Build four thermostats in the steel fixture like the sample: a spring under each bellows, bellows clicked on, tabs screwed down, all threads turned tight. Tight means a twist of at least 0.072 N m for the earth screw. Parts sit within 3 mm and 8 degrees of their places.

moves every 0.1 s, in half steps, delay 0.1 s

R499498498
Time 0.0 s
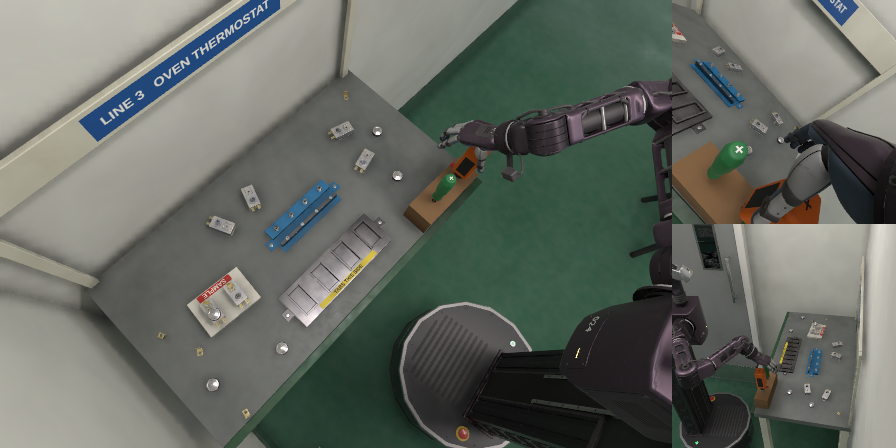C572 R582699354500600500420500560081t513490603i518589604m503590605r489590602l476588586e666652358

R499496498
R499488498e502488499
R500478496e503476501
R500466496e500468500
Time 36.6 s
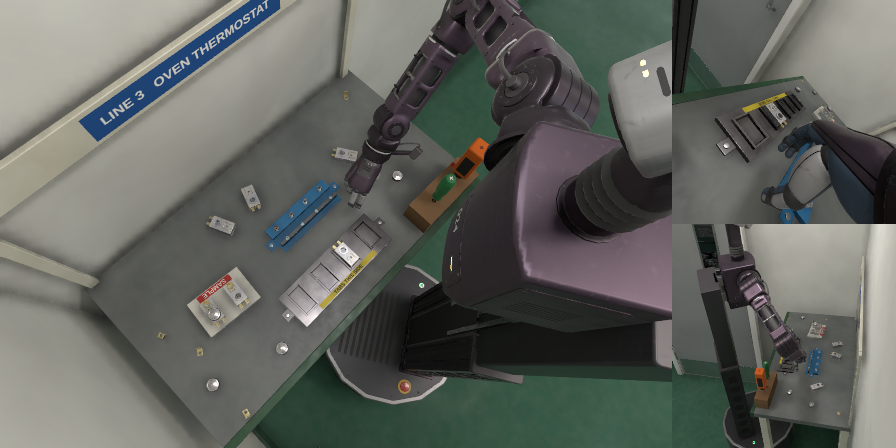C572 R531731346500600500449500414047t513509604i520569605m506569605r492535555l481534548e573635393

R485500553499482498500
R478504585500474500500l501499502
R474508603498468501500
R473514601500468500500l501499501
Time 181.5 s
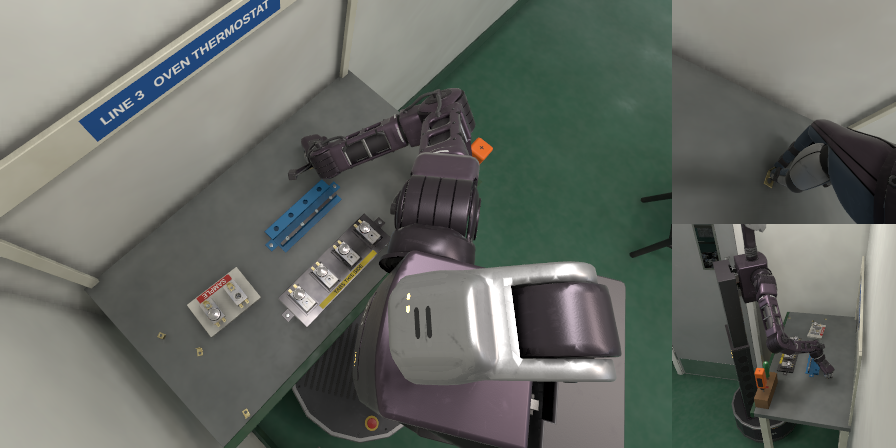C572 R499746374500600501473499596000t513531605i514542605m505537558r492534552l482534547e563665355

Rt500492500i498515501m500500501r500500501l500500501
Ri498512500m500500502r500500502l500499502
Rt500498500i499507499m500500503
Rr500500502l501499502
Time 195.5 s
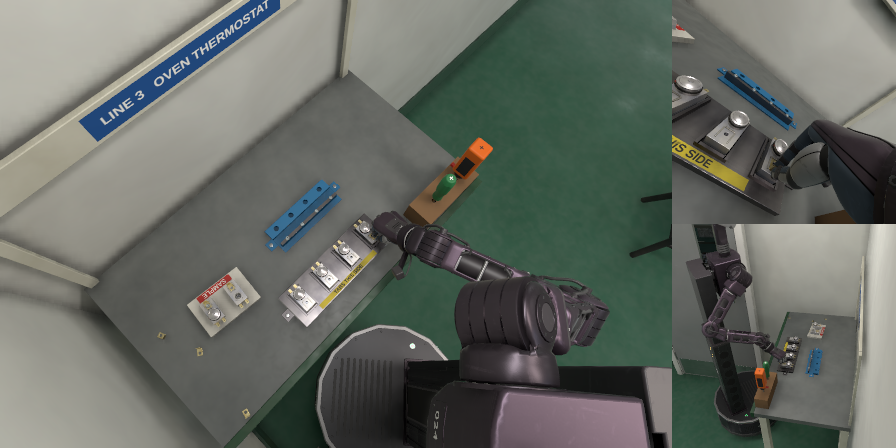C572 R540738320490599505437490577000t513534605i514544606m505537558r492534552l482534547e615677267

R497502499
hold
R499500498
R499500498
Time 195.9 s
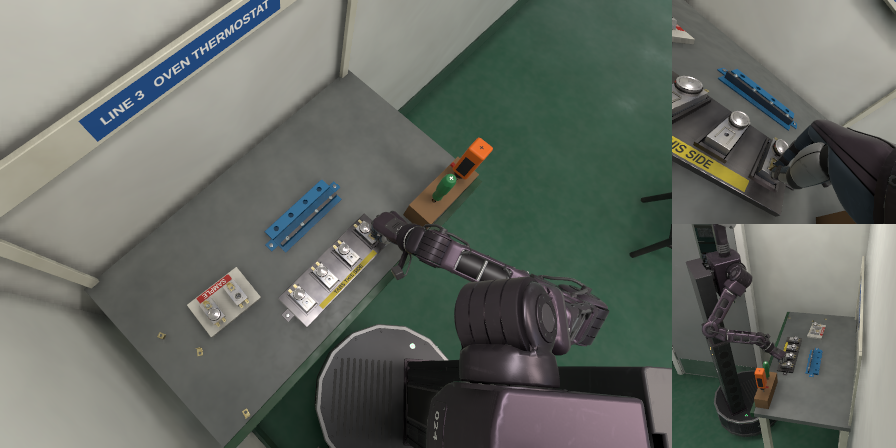C572 R540738320490599504437490577000t513534605i514544606m505537558r492534552l482534547e615677267

hold
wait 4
R496502497
hold
R497500499
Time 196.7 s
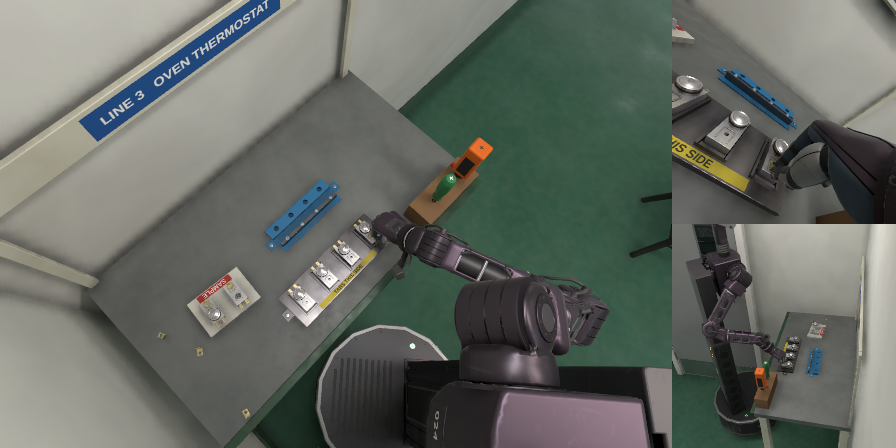C572 R540738320490599504437490577000t513534605i514544606m505537558r492534552l482534547e615677267

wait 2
Rt501503499i500498499
Rt499500500i500499500
Rt500498500i500502500
Rt500496500i500504500
Rt500491499i499509499m500500501r500500501l500500501
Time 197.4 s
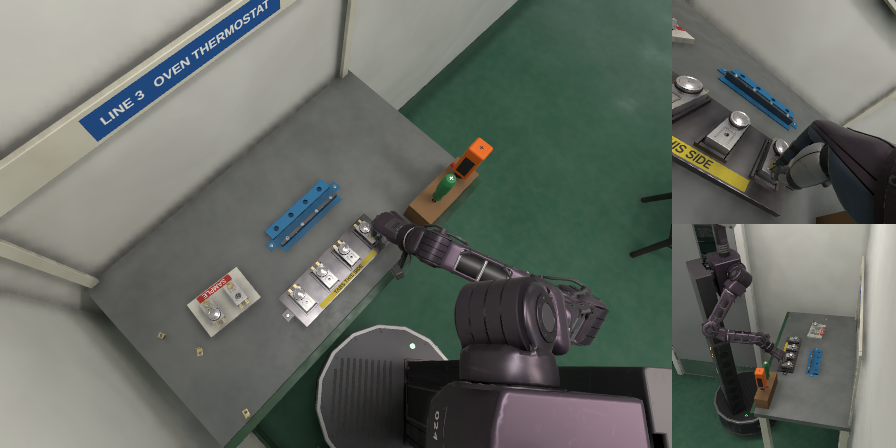C572 R540738320490599504437490577000t512533605i514545606m505537558r492534552l482534547e614677267

Rt500493500m500500503r500500502
Rt500496500i499505500m500499503l500499502
Rm500500503r500500502l500499502
R496490497l500499502
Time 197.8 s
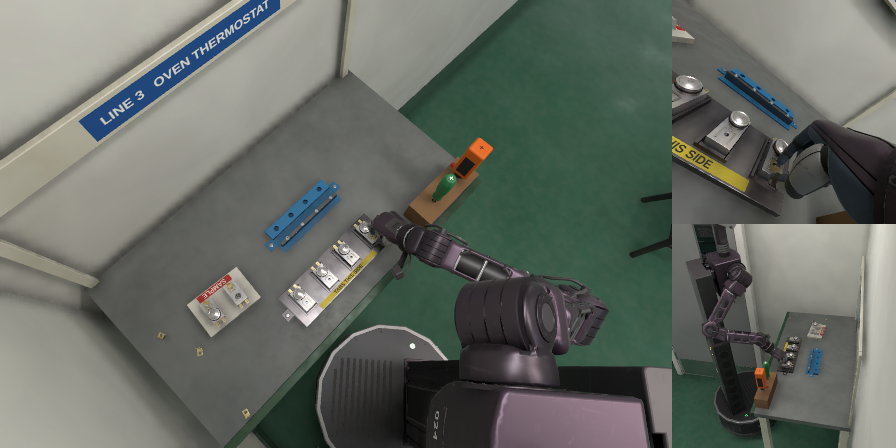C572 R540738320490599504437490577007t512526605i513553605m505537560r492534553l482533548e614678267

R496476497r500500502
R493464494500496500500l500500501
R481458487500490500500
R465460477499482498500
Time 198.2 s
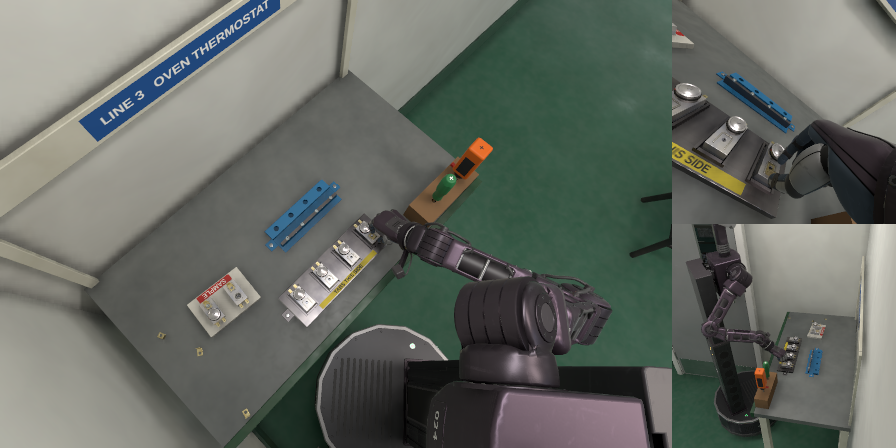C572 R540734320490599504437490577007t513526605i513553605m505537562r492534555l482532550e616676268

R449466467499474498500
R431474457499464498500
R421482451499458498500
R412488444501454497500
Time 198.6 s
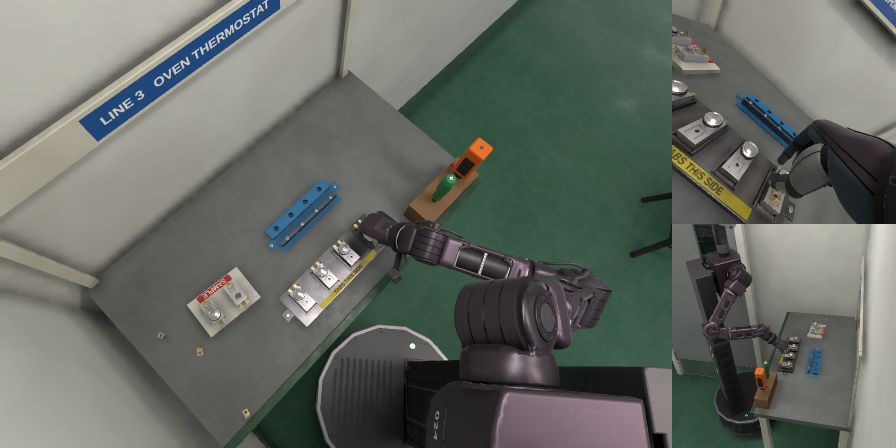C572 R530727314490600502424491564007t513526605i513553605m505537562r492534555l482533550e615675275

R405492439499450498500
R398496433499446498500
R392498431500442496500
R390500431500442496500
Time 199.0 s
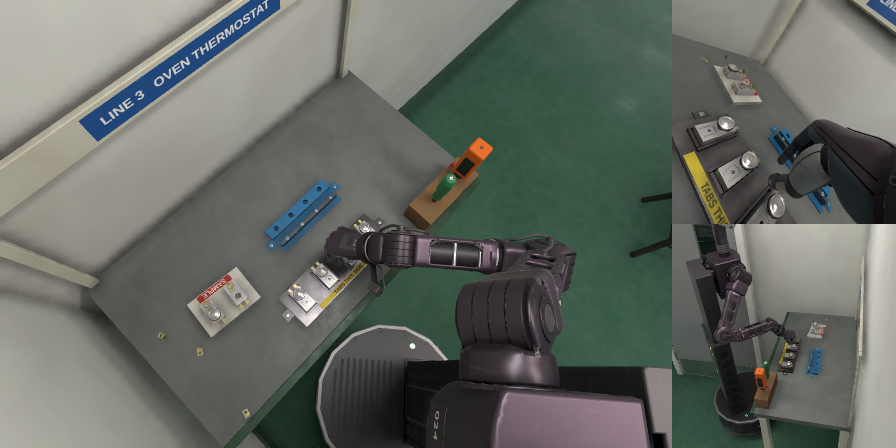C572 R512726302492600499407492535007t513526605i513553605m505537562r492534555l482533550e604679291

R392500431501442497500
R391500430501442497500
R391498430501440497500
R390498431499442498500
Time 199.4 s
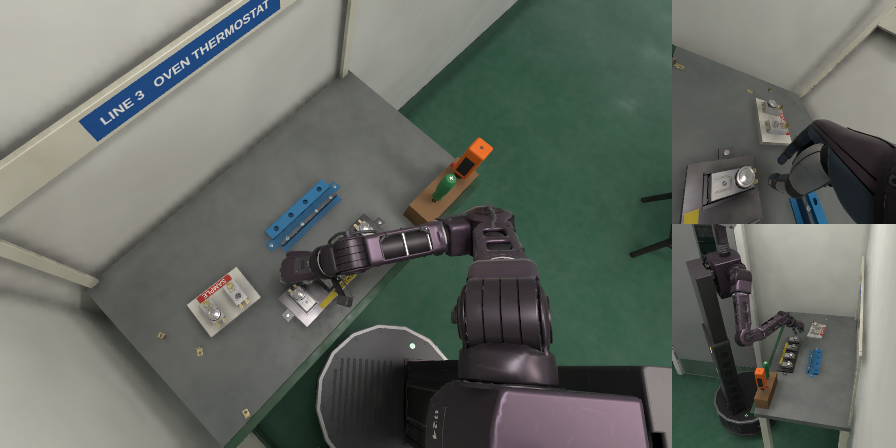C572 R490726289495600498400495495007t513526605i513553605m505537562r492534555l482533550e581682306

R391498430499442498500
R391500428501442497500
R391502428502442499500
R391508428502442499500e362502452
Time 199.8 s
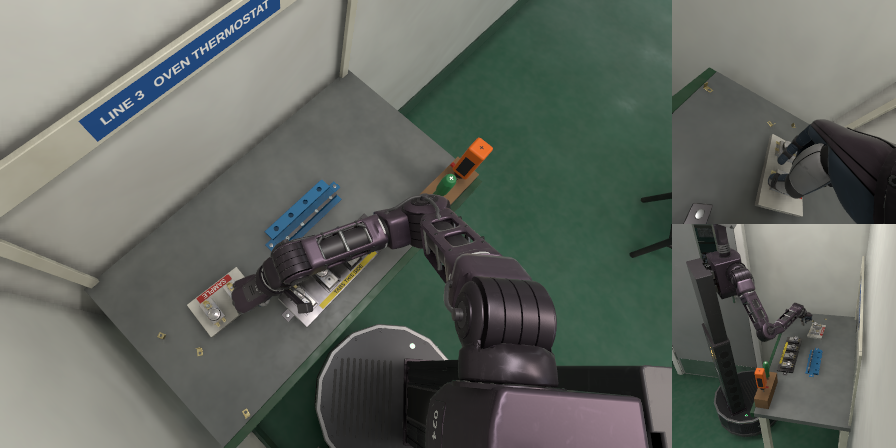C572 R469726275499600498410498456007t513526605i513553605m505537562r492534555l482533550e552683310

R392516427500442500500e363498434
R404528433500448500500
R418542444501456502500
R443550459503468501500
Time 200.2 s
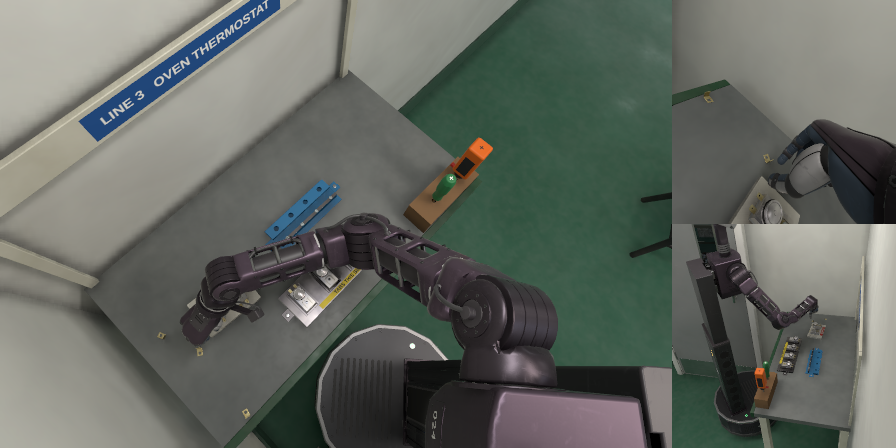C572 R450729263500600499431499427007t513526605i513553605m505537562r492534555l482533550e524682298

R467546473503480501500
R486536489
R496524495501498502500
R501514497
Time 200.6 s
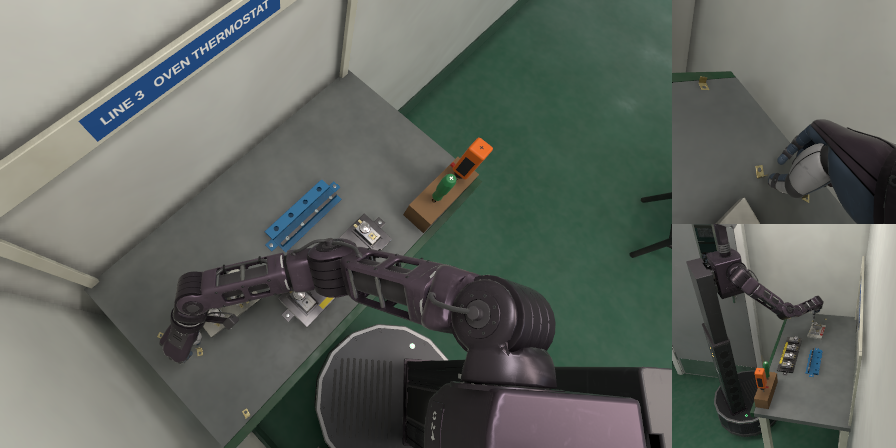C572 R438739256501600500448500415007t513526605i513553605m505537562r492534555l482533550e512680287

R501508497
hold
hold
R502500499
